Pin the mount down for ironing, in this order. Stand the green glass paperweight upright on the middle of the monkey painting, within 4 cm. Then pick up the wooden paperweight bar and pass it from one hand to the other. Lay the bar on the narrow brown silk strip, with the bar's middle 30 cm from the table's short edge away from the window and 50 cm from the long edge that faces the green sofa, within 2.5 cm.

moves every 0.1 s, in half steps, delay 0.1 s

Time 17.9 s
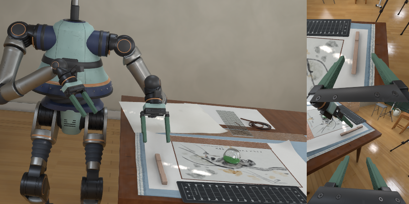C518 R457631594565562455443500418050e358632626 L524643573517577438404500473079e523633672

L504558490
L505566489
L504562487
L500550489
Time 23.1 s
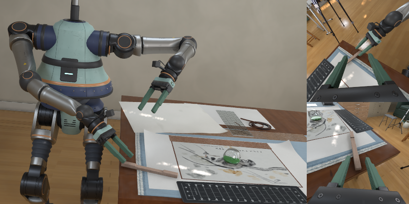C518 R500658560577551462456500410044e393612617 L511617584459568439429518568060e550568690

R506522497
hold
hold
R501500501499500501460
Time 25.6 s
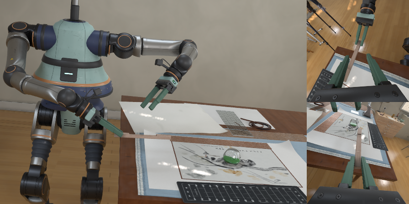C518 R490636570587549502514480403018e378606609 L511615586446568450451523584050e551572687

R486482515493476502500 L500496508497522497500
R490488510496484502500 L499496504499514499500
R496494504497492500500 L500498500499508499500
hold
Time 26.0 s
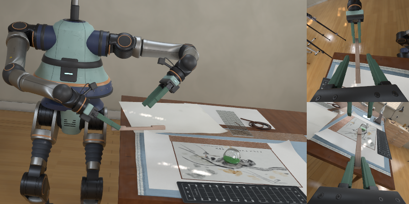C518 R487632574585550515531474409018e379604608 L511613588440568458466526591050e551577684

hold
hold
L496518493501498501495
L492538485501498501488
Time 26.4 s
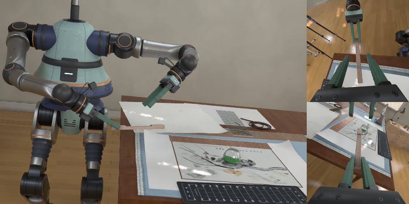C518 R487632574585550516532473409018e379604608 L511614588440568459468526591050e551577684

L489556476
L486562474500498500500
L488556478
L490542485
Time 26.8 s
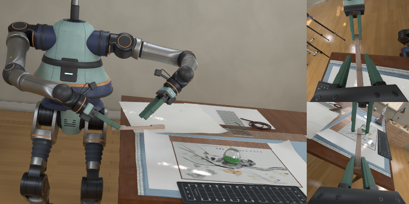C518 R487632574585550516532474409018e379604608 L508626583440568459466525591038e551583679

L491532489
R499500501 L493526490
L497516492
R500500500
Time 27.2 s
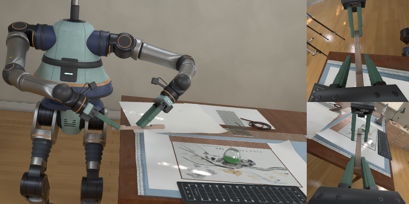C518 R487632574585550516532474409018e379604608 L507632580440568459466525591038e550588676

L500500500
L500500503500500500461
hold
L500498500
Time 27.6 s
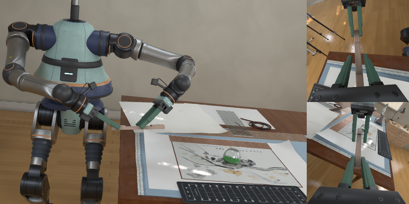C518 R487632574585550516532474409018e379604608 L507633580440568458466525591028e550589676

hold
hold
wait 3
R500500500500500500532
hold
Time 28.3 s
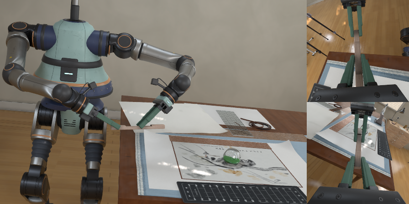C518 R487632574585550516532473409018e378604608 L507633580440568459466525591017e550589676

hold
hold
hold
hold
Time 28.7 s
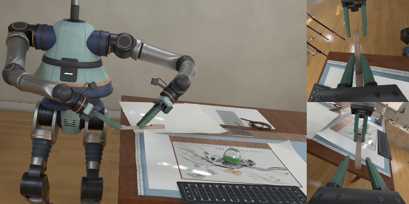C518 R487632574585550516532474409050e378604608 L507632580440568458466525591017e550589676

R490496499 L510500504
R473486497 L529500510
R450472492500500500507 L544502517500492500500
R430458487 L553504522500480503500
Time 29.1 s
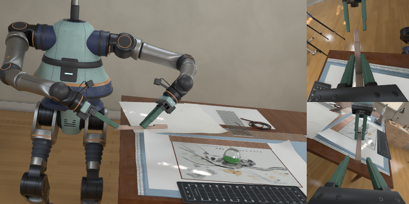C518 R483630573585550515532473409050e376604607 L511633582440568458466525590017e550587677

R417452486500500500522 L549504524500470506500
R415450486 L535506522500466506500
R429458488503498500514 L520506516499464504500
R449470490 L519506515499462504500e494448533
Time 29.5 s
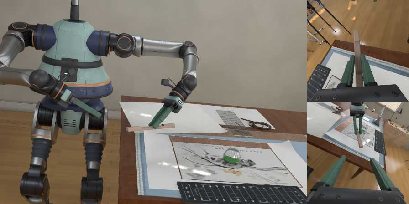C518 R465620570585550515532473409077e360601605 L520634586449566445446524580017e551574686

R472484495500498500500 L520506516500462506500e492456531
R489492498 L520504516500464506500e491456524
R497498500500500500500 L520508519500464506500
L520508519499464504500
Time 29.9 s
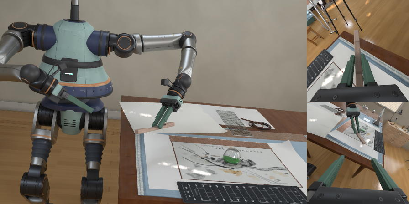C518 R460616569585550516532474409080e355600605 L524635590464564432424522562017e549563692

L522504518499462504500
L520506519500462506500
L520506519500462506500
L520506519499464504500
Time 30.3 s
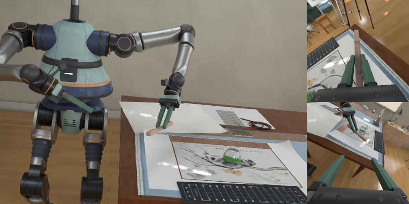C518 R460617569585550516532474409080e355600605 L529636594482563424409519537017e547555695

L522506521499464504500
L523508522502464504500
L522506521502464504500
L522506521499462504500
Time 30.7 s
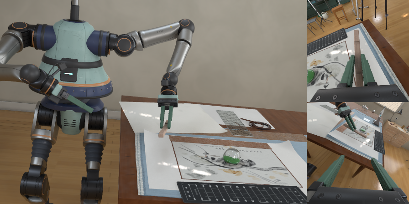C518 R460617569585550516532474409080e355600605 L534638599502562422402517511017e545549694

L520506522499462504500
L520508522499464504500
L520506522499464504500
L521508525500462506500
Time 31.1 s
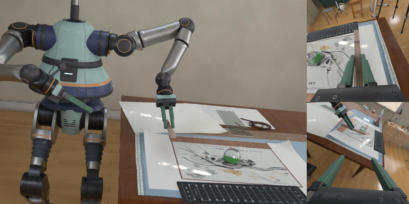C518 R460617569585550516532474409080e355600605 L538639604521561424402513483017e545548692

L521506525500462506500
L521506525499464504500
L521506525499464504500
L519508526500462506500
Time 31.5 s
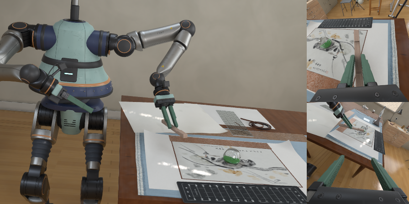C518 R460617569585550516532474409080e355600605 L543640609539562432410509457017e546550690

L519508526500462506500
L519506526499464504500
L519506526500464503500
L519508526500462503500
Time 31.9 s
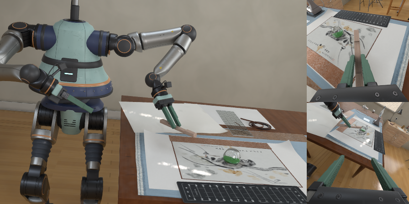C518 R460617569585550516532474409080e355600605 L547642615554564445426506433017e548555689

L518506528499462504500
L519506529499462504500
L516506529499464504500
L516508529499464504500
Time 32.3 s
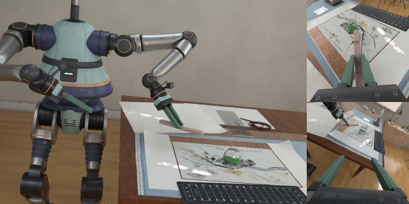C518 R460617569585550516532474409080e355600605 L551643622565565462447503415017e550562688

L515508531500462506500
L515506531500462506500
L514506529499464504500
L512508531500464503500
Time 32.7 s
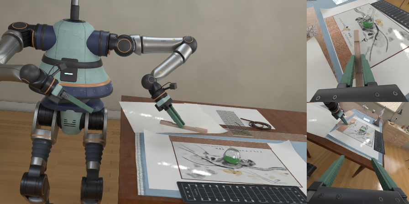C518 R460617569585550516532474409080e355600605 L554645628571568480472501404017e551568688

L514510532500462503500
L514512529500464506500
L515526528499468504500
L518550525500476503500
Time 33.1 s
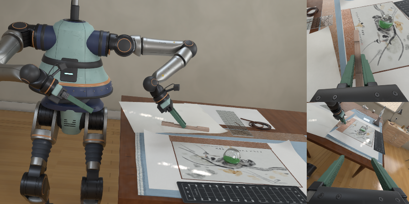C518 R460617569585550516532474409080e355600605 L557647635571570499499499400017e551572687

L516562518500486503500
L513552510
L509530503
L503512500500500500500
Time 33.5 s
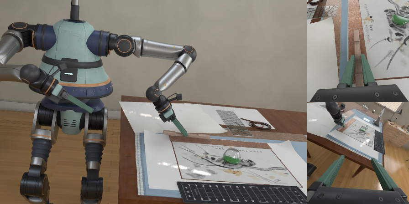C518 R460617569585550516532474409080e355600605 L560659638570571506509499400017e551578686

hold
L500500500
hold
L500502500
L500506500
L500510500
